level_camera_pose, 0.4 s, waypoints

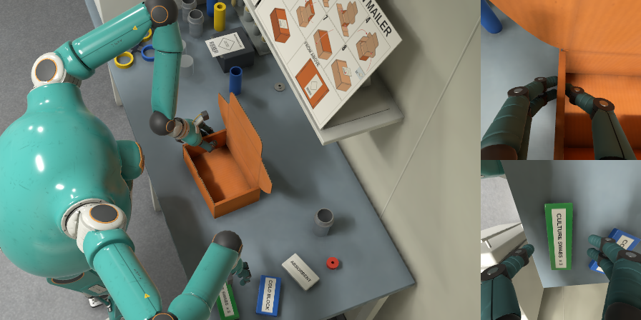R 19 1598 613, -1 100 0, 96 1 28, 83, tips 0 -51 145, 12 49 146, -12 49 146. L -23 1609 1075, 58 77 28, 44 0 -90, 3, tips 0 10 145, 12 -10 146, -12 -10 146. Base. Camera 1662, 3 85 53, 100 -4 0
R505899403499600500596501528083t500500500i500500500m500500500 L494902519558577528544500410003t500500500i500500500m500500500 B500500500

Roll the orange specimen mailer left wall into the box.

L495903519558577529545500411007t500502500i500498500m500498500
